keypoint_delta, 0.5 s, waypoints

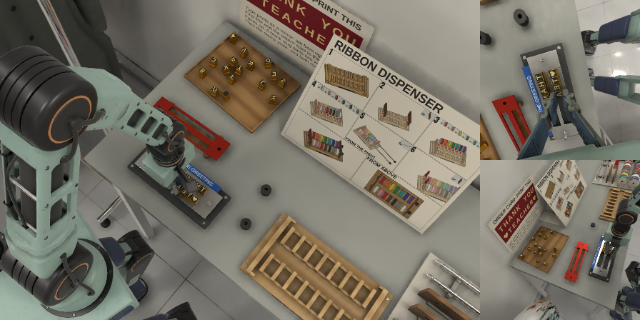R -117 1078 394, 0 100 0, -62 1 -78, 14. Camera 1129, 3 92 39, 100 -3 0

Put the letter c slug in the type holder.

R501500500509500512491500488
